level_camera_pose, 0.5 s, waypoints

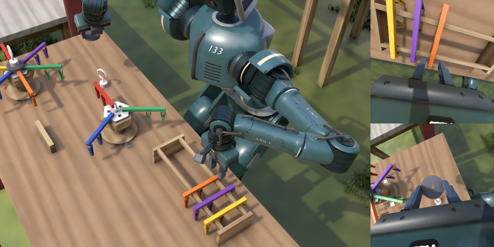R -323 915 1278, -22 85 47, 91 0 42, 52. L 102 1004 744, 0 100 0, -56 0 83, 32. Base. Camera 1892, 1 74 68, 100 -1 0
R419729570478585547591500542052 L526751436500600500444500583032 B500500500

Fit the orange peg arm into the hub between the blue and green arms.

R419729570478585547591500542042 L525757436500600500445500583032
